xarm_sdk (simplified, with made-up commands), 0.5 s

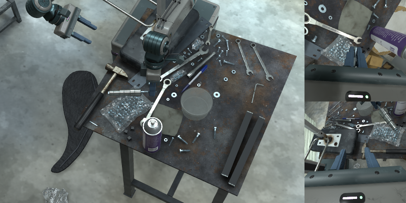R 695 -11 231, -24 74 -63, 97 13 -23, 45. L 756 267 137, 34 13 -93, 86 37 36, 6. Camera 1512 605 1671, -42 -19 -89, -44 90 2
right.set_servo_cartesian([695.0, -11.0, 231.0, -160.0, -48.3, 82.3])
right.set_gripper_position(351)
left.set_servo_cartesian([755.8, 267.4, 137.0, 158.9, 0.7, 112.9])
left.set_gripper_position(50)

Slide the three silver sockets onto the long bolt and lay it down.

right.set_servo_cartesian([694.6, -11.3, 231.2, -160.0, -48.3, 82.3])
left.set_servo_cartesian([768.2, 232.5, 105.8, 171.6, 4.0, 133.2])
left.set_gripper_position(0)
